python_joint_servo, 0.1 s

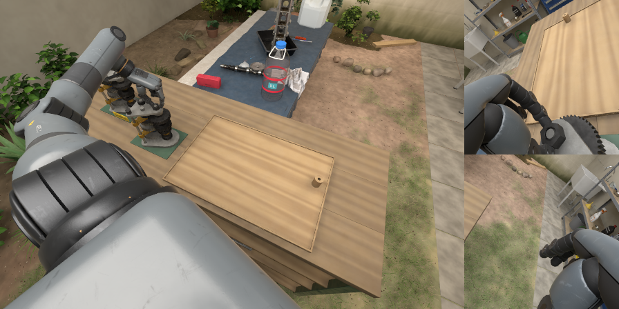R joints 4 136 -28 134 70 -17 63, 488 -380 331, 0 0 -100, 100 0 0, 96, tips 17 -13 122, 29 106 123, 6 107 125, -18 107 121. L joints -9 70 25 61 104 -89 -82, 356 684 208, 1 -2 -100, -71 70 -2, 8, tips 13 -29 123, 25 -63 125, 6 -44 65, -13 -41 58. Torso joints 815. Base. Head 43 54. Camera 106 51 720, 43 40 -81, 68 -73 0
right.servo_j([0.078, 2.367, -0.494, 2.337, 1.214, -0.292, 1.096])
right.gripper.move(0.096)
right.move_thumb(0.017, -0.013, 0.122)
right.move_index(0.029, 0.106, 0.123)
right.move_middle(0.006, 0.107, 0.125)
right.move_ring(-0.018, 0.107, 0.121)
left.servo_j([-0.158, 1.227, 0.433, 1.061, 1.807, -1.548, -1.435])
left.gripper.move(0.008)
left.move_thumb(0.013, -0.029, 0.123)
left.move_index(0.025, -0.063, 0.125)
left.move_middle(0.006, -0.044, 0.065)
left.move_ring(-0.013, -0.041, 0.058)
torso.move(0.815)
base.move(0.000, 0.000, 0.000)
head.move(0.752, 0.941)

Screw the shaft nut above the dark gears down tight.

right.servo_j([0.084, 2.371, -0.502, 2.340, 1.213, -0.287, 1.097])
left.servo_j([-0.251, 1.209, 0.489, 1.153, 1.798, -1.466, -1.306])
left.gripper.move(0.009)
left.move_thumb(0.014, -0.028, 0.123)
left.move_index(0.025, -0.065, 0.125)
left.move_middle(0.006, -0.044, 0.066)
